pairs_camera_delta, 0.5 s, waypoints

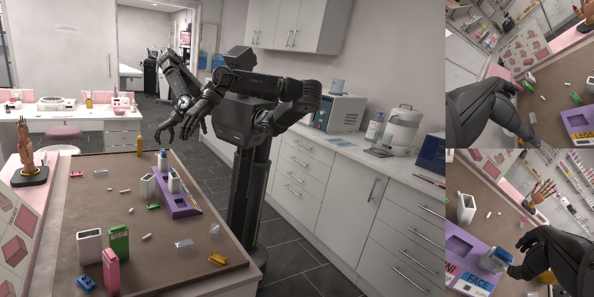R -269 -31 1216, -11 92 37, -94 2 -33, 36, tips 12 15 105, 18 63 106, 4 63 106, -11 64 103, -23 65 92. L -95 -48 857, -10 93 35, 69 -19 70, 81, tips 13 10 103, 18 -89 104, 3 -90 105, -11 -90 102, -24 -88 86. Base. Camera 1452, 10 -93 -35

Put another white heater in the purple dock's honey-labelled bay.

R: position x=+1 y=+0 z=+0 rotation rx=+0.0 ry=+0.0 rz=+0.1 grip=+1 thumb thumb_x=+0 thumb_y=+0 thumb_z=+0 index index_x=+0 index_y=+0 index_z=+0 middle middle_x=+0 middle_y=+0 middle_z=+0 ring ring_x=+0 ring_y=+0 ring_z=+0 little little_x=+0 little_y=+0 little_z=+0 | L: position x=+1 y=+0 z=+0 rotation rx=+0.0 ry=+0.0 rz=+0.1 | base forward=+31 left=+106 turn_left=-16.3
